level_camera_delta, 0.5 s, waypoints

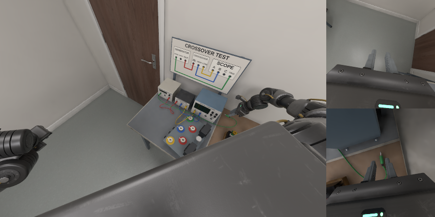R 527 716 450, -26 94 20, 61 1 79, 26. L -539 470 159, -52 79 31, 52 1 85, 26. Base. Camera 1619, 0 82 57, 100 0 0

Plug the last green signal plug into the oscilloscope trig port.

R501537501500506500500 L500500499 B500500500
